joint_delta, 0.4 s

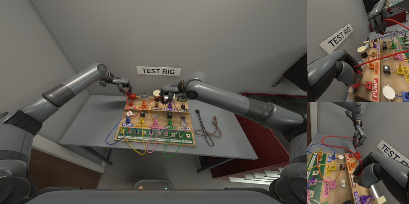R joints 45 64 -51 121 76 -46 14, 530 -62 191, -8 22 -97, 64 76 12, 1, tips 16 36 123, 24 52 125, 6 57 125, -14 43 56. L joints 48 57 -43 87 103 -60 -29, 626 169 167, -12 -21 -97, -52 84 -12, 0, tips 16 -37 123, 24 -58 126, 6 -49 122, -14 -43 56. Torso joints 749. Base. Head 0 49. Camera 128 0 641, 66 0 -75, 0 -100 0

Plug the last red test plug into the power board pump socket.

R499500500500500501500499t503522491i499488495m500489495r500500500 L475467478452500529447500t503486495i499517493m500495503r500500500 B500500500
